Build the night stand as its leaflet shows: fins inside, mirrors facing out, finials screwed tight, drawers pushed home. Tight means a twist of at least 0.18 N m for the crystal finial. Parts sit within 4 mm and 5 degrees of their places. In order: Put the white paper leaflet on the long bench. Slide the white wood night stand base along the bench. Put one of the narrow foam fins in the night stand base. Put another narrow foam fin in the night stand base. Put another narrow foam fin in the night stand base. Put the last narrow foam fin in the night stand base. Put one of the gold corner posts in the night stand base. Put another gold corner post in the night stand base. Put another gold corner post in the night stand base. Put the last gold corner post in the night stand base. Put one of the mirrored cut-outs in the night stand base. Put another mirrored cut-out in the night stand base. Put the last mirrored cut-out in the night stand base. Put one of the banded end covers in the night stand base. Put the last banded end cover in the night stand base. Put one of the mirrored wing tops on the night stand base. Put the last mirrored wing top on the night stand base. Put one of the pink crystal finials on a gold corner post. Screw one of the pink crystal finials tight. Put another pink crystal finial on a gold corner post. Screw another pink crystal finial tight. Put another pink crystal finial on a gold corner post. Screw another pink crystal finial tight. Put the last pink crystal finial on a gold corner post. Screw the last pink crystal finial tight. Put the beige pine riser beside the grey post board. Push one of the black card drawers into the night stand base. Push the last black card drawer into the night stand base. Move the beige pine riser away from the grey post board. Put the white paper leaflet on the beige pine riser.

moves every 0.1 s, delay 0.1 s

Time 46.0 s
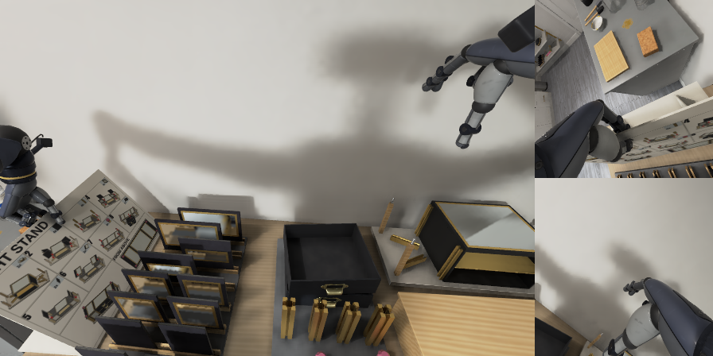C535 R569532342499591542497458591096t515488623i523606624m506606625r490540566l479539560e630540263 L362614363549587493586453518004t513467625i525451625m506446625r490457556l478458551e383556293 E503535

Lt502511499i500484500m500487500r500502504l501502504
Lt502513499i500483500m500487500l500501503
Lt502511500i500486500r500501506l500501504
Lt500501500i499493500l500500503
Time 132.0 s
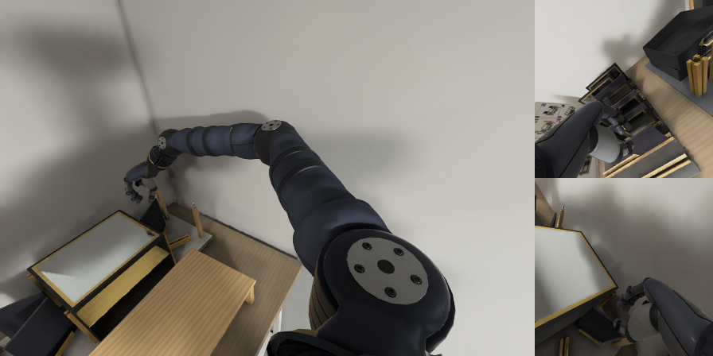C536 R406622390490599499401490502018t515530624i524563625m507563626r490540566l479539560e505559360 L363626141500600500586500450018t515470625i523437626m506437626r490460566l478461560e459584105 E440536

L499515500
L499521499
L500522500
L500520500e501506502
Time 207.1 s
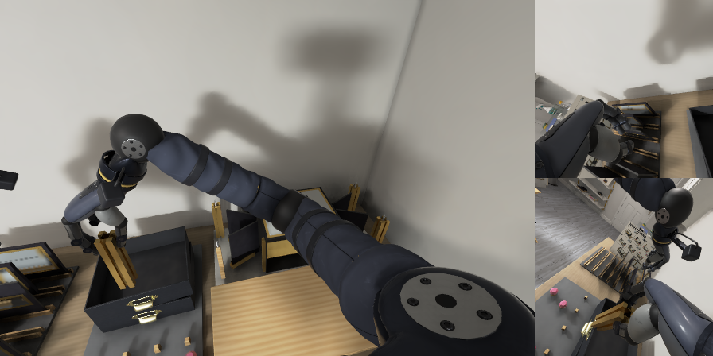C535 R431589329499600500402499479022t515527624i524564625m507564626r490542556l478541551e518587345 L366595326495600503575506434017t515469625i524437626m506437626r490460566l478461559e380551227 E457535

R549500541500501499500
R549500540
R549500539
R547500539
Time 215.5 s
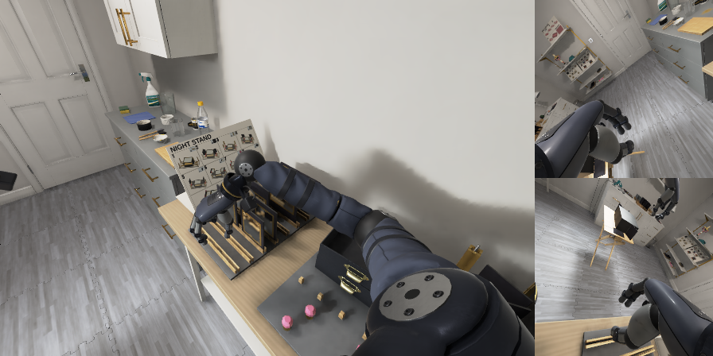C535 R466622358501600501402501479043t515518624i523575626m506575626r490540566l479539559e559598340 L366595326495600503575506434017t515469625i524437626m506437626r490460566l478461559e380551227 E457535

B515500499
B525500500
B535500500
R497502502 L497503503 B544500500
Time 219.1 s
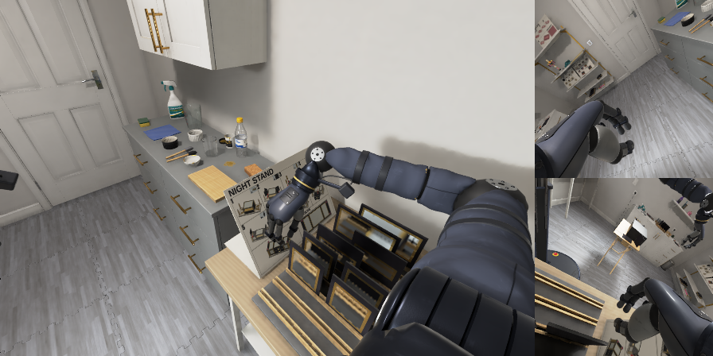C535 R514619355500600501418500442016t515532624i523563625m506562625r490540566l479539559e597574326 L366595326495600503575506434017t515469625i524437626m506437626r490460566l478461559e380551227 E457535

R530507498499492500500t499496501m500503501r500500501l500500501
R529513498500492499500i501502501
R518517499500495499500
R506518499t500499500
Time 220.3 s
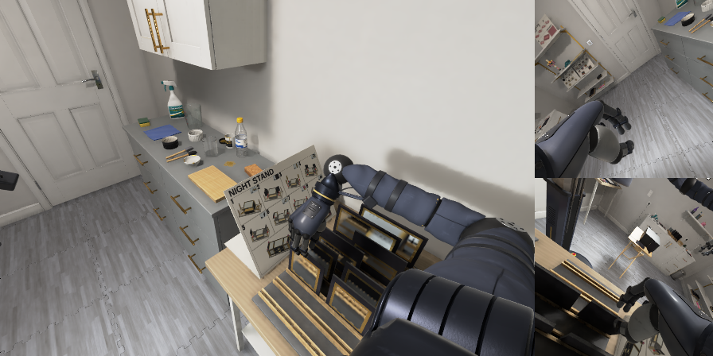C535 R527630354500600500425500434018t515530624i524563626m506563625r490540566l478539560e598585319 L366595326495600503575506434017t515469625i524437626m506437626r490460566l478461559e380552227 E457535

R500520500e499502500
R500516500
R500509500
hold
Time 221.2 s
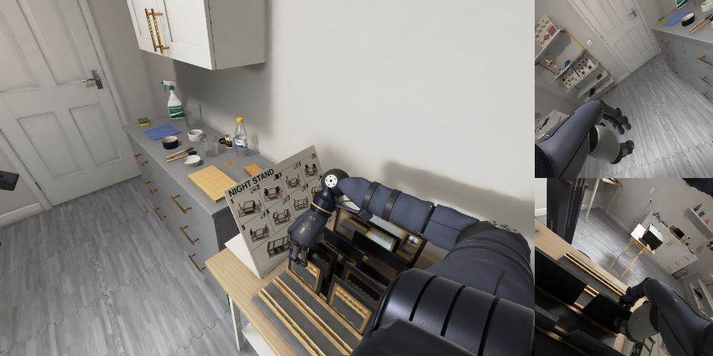C535 R527640354501600500425501434011t515533624i524558626m506560625r490540566l478539560e598586319 L366595326495600503575506434017t515469625i524437626m506437626r490460566l478461559e380552227 E457535

Rt500505500i500493500m500495500
Rt500507499m500494499
Rt500503499m500497500
Rt501507498i498495498m500499499r500500499
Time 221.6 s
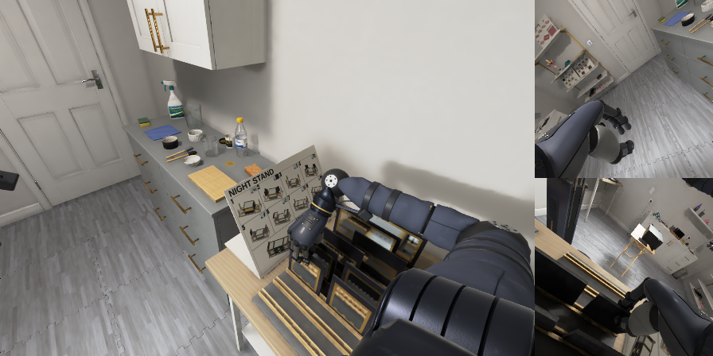C535 R527640354501600500425501434003t515536625i525553627m506554625r490540566l478539560e598586319 L366595326495600503575506434017t515469625i524437626m506437626r490460566l478461559e380552227 E457535

Rt501511496i498493497m500498498r500500497l501500497
hold
Rr500500497
R500498499r500500497l501500498 L500498500
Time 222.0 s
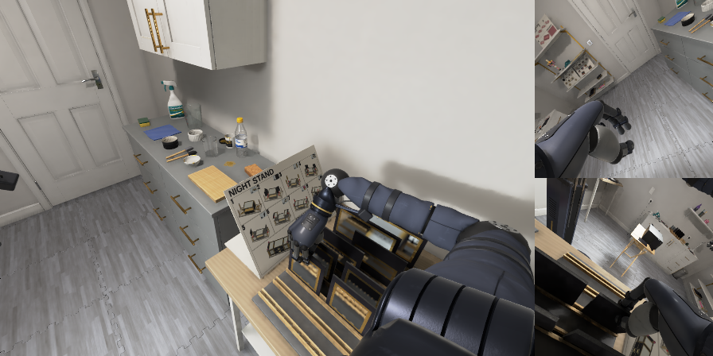C535 R527640354501600500425501434001t515538624i525553626m507554625r490540563l479539557e598586319 L366595326495600503575506434017t515469625i524437626m506437626r490460566l478461559e380552227 E457535

R500490499r500500497l501500498 L500491500
R500480500 L499483501
R500465500r500500497l500500498 L499472501
R500452500 L500465500
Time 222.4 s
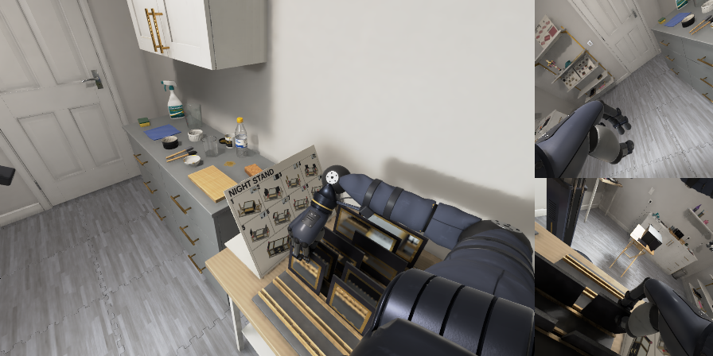C535 R527634354500600500425500434001t515538624i525552626m507555625r490540560l479539555e599584319 L365590326495600503575506434017t515469625i524437626m506437626r490460566l478461559e381549228 E457535

R500443500i498494498m499496498r500501497l500500498 L501468500
R500439500 L501478500
R500441500 L500488500
R500447500r499501499l500501499
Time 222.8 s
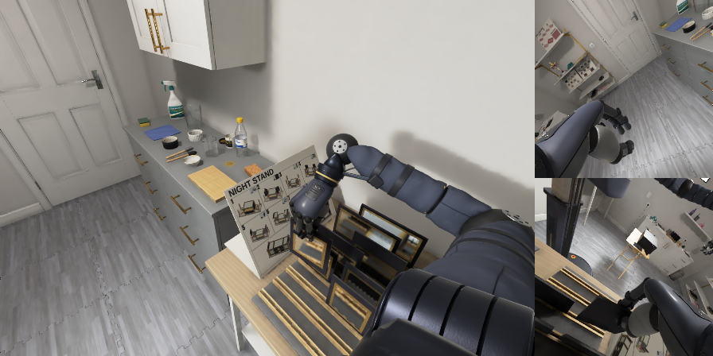C535 R526609355500600501425501434000t514538624i524552626m506555625r491540557l479539553e598578323 L366578327495600503575506434017t515469625i524437626m506437626r490460566l478461559e381544229 E457535

R499460500
R499473500
R500487500t502509498r500502499l500501499
R501496500
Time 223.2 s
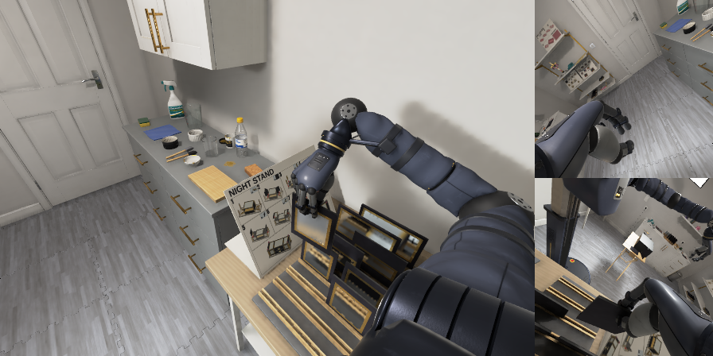C535 R526594354500600500425501434000t514538624i524552626m506555625r490541557l478540552e597573326 L366578326495600503575506434017t515469625i524437626m506437626r490460566l478461559e382544229 E457535

hold
hold
hold
hold
hold
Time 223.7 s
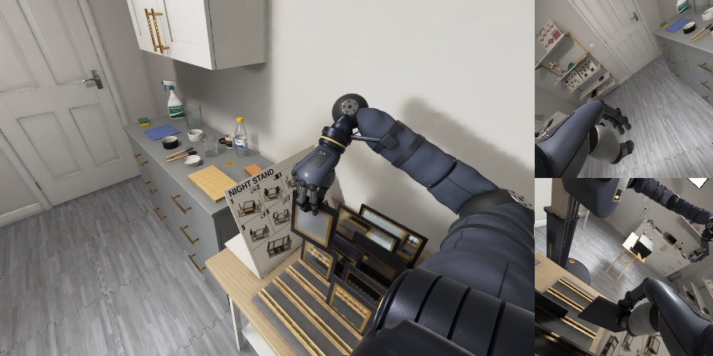C535 R527593354501600500425500434001t514538625i524552626m506555625r490543556l478541551e597573326 L366578326495600503575506434017t515469625i524437626m506437626r490460566l478461559e382544229 E457535

R499501500
hold
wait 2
B500500498
Rt503509497l500501500 B500500490
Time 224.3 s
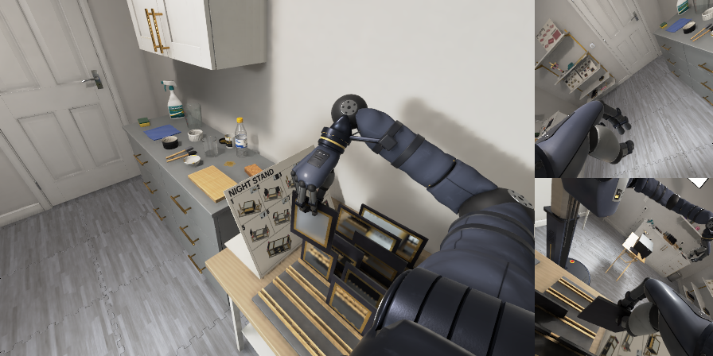C535 R526594354501600500425500434001t514538625i524552626m506555625r490543556l478541551e597572326 L366578326495600503575506434017t515469625i524437626m506437626r490460566l478461559e382544229 E457535

B500500479
R502500500 B500500467
Re502497499 B500500456
L502499501 B500500447
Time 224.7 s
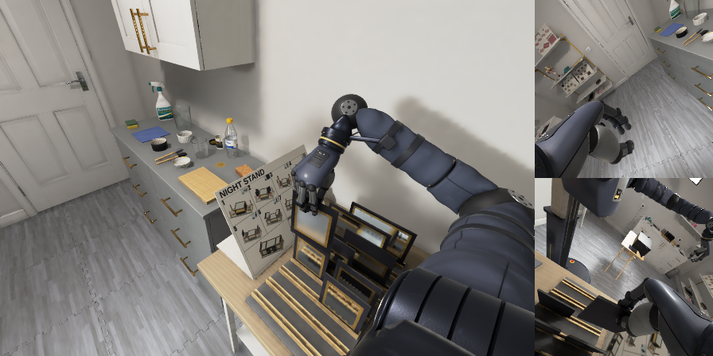C535 R527594354501600500425501434001t515538625i524552626m506555625r490543556l478542551e600572324 L366578326495600503575506434017t515469625i524437626m506437626r490460566l478461559e382545231 E457535

L502499501 B500500439
R501499500 B500500432
B500500427
B500500423
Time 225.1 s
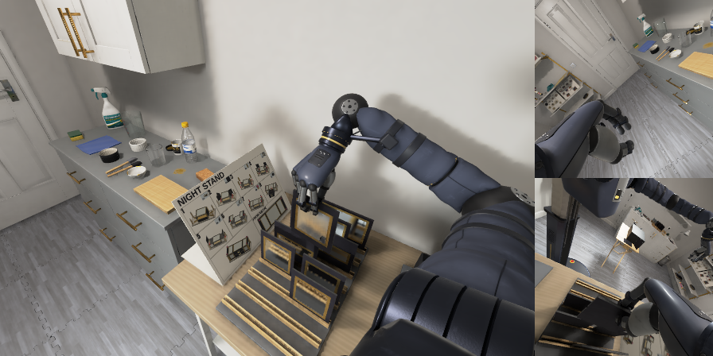C535 R527593355501600500425501434001t515538625i524552626m506555625r490543556l478542551e601571323 L366578327495600503575506434017t515469625i524437626m506437626r490460566l478461559e382544232 E457535

L501500500500501500500 B500500421
R501500499 B500500420
L500499500 B500500421
B500500424
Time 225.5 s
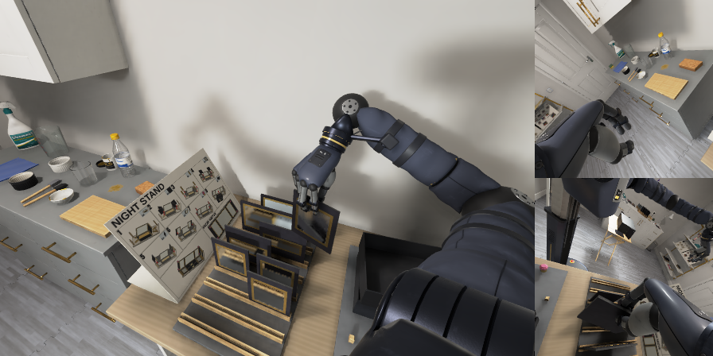C535 R527593354500600500425500434001t515538625i524552626m506555625r490543556l478542551e601572323 L366578327495600503575506434017t515469625i524437626m506437626r490460566l478461559e382544232 E457535

B500500428
B500500434
B500500441
L499500498 B500500450
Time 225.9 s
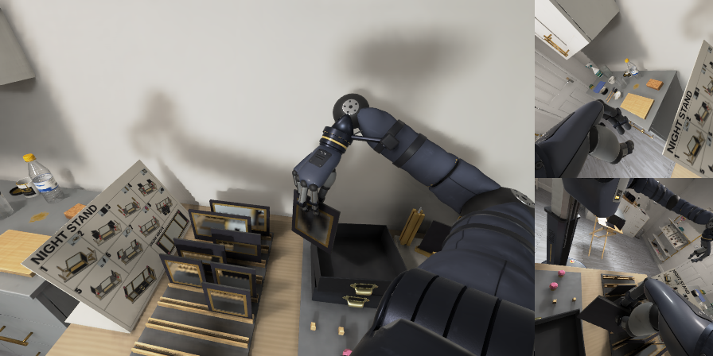C535 R527593354500600500425500434001t515538625i524552626m506555625r490543556l478542551e599572323 L366578327495600503575506434017t515469625i524437626m506437626r490460566l478461559e382544231 E457535

R498499499 B500500460
B500500471
L498500499500499500500 B500500482
R499500500 L498501498 B500500492
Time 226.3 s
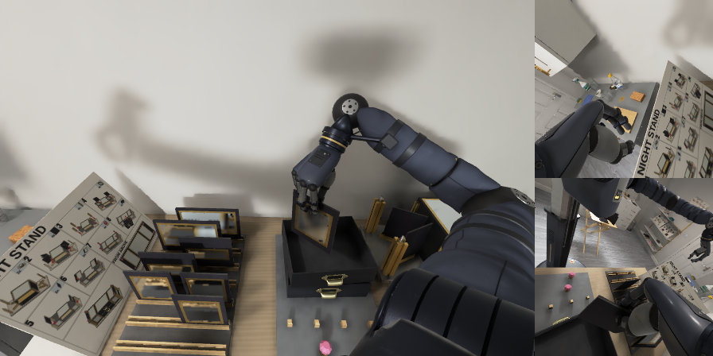C535 R526593354500600500425500434001t515538625i524552626m506555625r490543556l478542551e597571325 L366578327495600503575506434017t515469625i524437626m506437626r490460566l478461559e381544229 E457535

R498500500 Le500495498
hold
hold
L500499500
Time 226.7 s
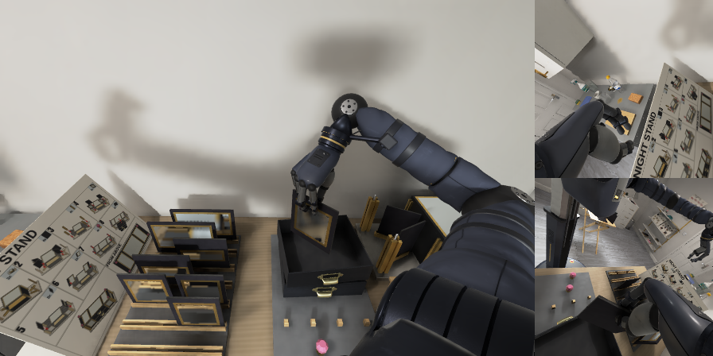C535 R526593354501600500425500434001t515538625i524552626m506555625r490543556l478542551e597571326 L366578326495600503575506434017t515469625i524437626m506437626r490460566l478461559e382543228 E457535

hold
hold
hold
R503498502500505500500
R508496505499511499500
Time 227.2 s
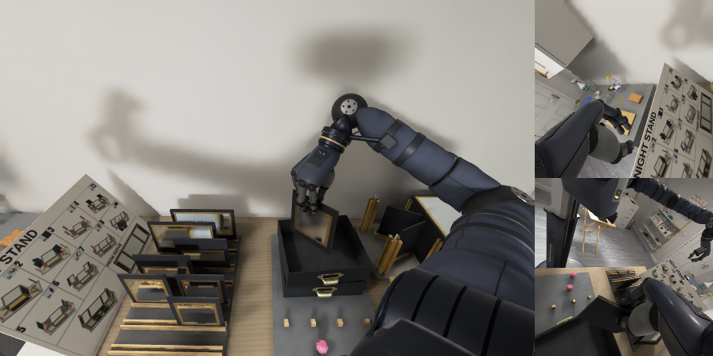C535 R527593355501600500423501436001t515538625i524552626m506555625r490543556l478542551e598572325 L366578326495600503575506434017t515469625i524437626m506437626r490460566l478461559e382543228 E457535

R518495511498518499500
R528495517497524498500
R539496524496530498500
R546496529496535498500e508513484
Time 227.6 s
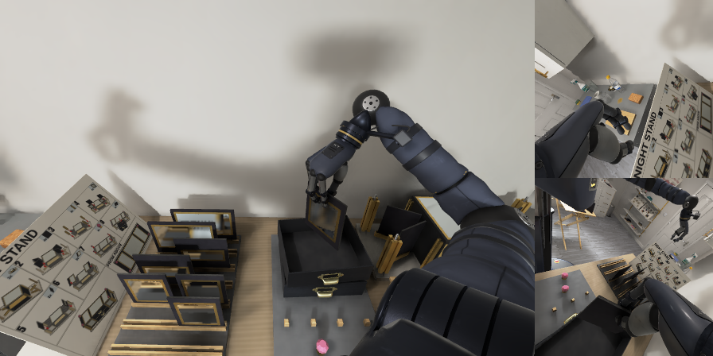C535 R538591362502600495406500465001t515538625i524552626m506555625r490543556l478542551e598581321 L365578326495600503575506434017t515469625i524437626m506437626r490460566l478461559e382543228 E457535

R551497531496537499500e512504483
R554497532496537499500e512499485
R556497533496538500500e508500489
R556497534496538500500
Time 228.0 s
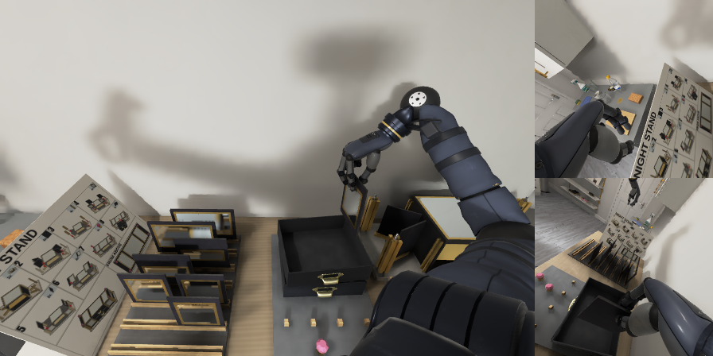C535 R561590375497599488402499520001t515538625i524552626m506555625r490543556l478542551e603582315 L365578326495600503575506434017t515469625i524437626m506437626r490460566l478461559e382543228 E457535

R555498534496537501500
R555499533496537501500
R556499533496537502500
R556498533497538502500e502490502
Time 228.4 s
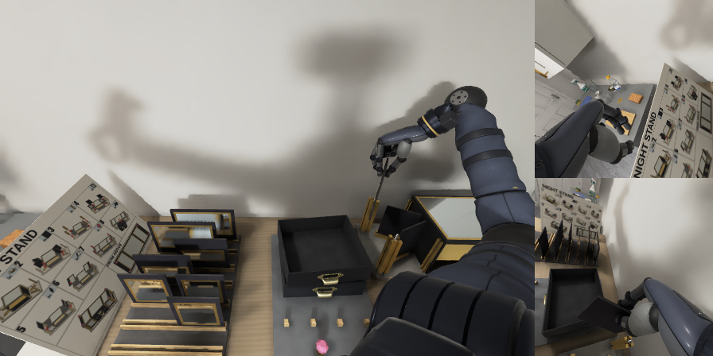C535 R581590387488598485423500564001t515538625i524552626m506555625r490543556l478542551e603583314 L365578326495600503575506434017t515469625i524437626m506437626r490460566l478461559e382543228 E457535

R555498533498538502500e502488503
R554498531499538502500e501489504
R550499529499537503500e498492506
R543501525500535503500
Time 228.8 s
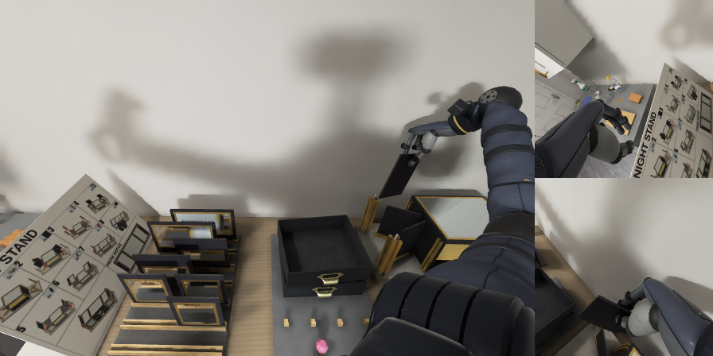C535 R606589402474596493475501597001t515538625i524552626m506555625r490543556l478542551e603577317 L365578326495600503575506434017t515469625i524437626m506437626r490460566l478461559e382543228 E457535

R528512516500526502500
R514522508501515500500
R505526503501507500500
R501522501
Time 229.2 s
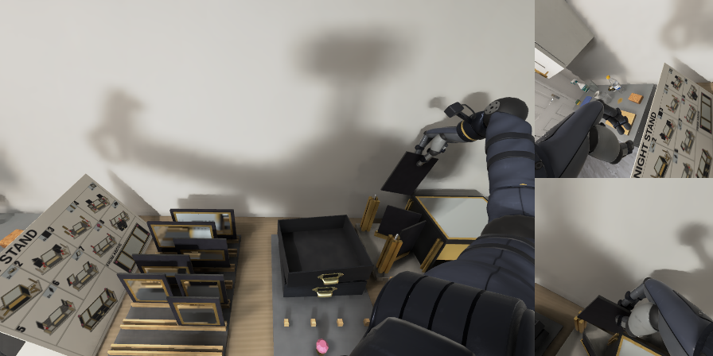C535 R614597407470596500501500600001t515538625i524552626m506555625r490543556l478542551e603581315 L365578326495600503575506434017t515469625i524437626m506437626r490460566l478461559e382543228 E457535

R499513501
Rt503509497i498493497m500496499
R499499499500500499500
R500499499
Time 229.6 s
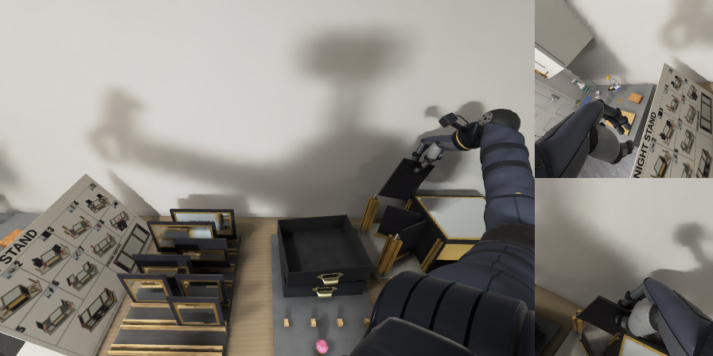C535 R614600407471596500501500600001t515538625i524552626m506555625r490543556l478542551e603582314 L365578326495600503575506434017t515469625i524437626m506437626r490460566l478461559e382543228 E457535

hold
R501500500500502500500
R501500500500504500500
R501500499500504500500
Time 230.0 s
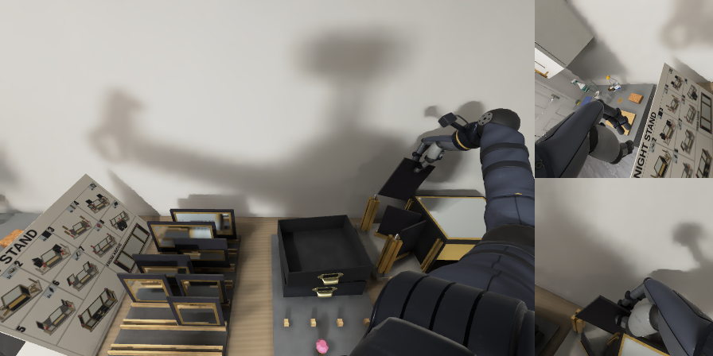C535 R615600407471596501504500600001t515537625i524552626m506554625r490543556l478542551e603583314 L365578326495600503575506434017t515469625i524437626m506437626r490460566l478461559e382543228 E457535

R501500499500504500500
R501500499500505500500
R501500499500505500500
R501500499500505499500
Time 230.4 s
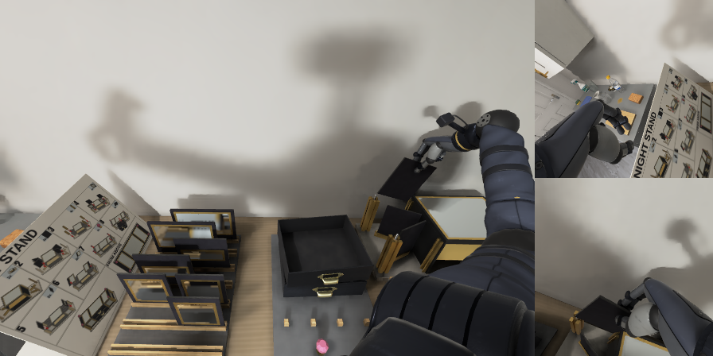C535 R615600407471596503511500599001t515537625i524552626m506554625r490543556l478542551e603585312 L365578326495600503575506434017t515469625i524437626m506437626r490460566l478461559e382543228 E457535

R501500499500504499500
R503500499499503500500
R505500500
hold
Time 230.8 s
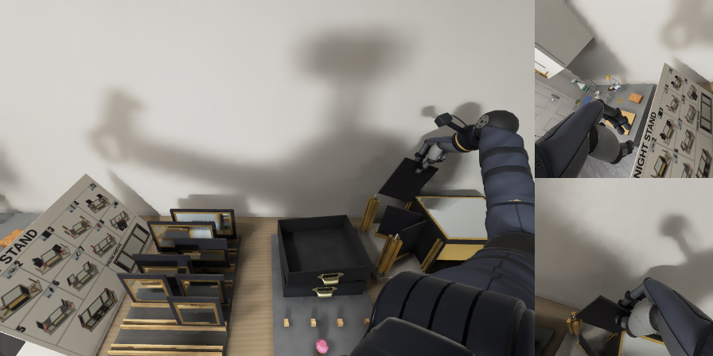C535 R616601407472596504516501599001t515537625i524552626m506554625r490543556l478542551e604585312 L365578326495600503575506434017t515469625i524437626m506437626r490460566l478461559e382543228 E457535

hold
hold
R500499499
hold
R498500500
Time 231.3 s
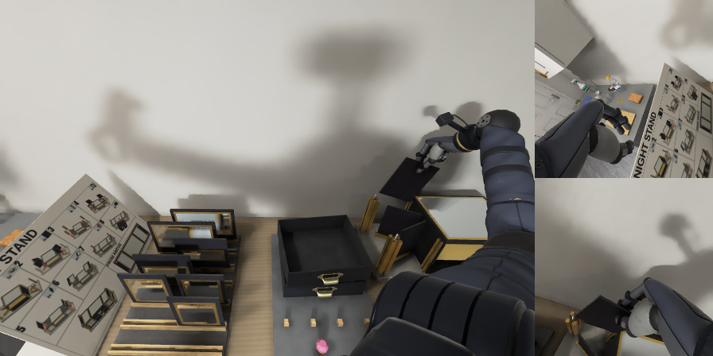C535 R617600407472596504515501599001t515537625i524552626m506554625r490543556l478542551e604585312 L365578326495600503575506434017t515469625i524437626m506437626r490460566l478461559e382543228 E457535

R496500500
R495500500500500498500
R496500500500500497500
hold
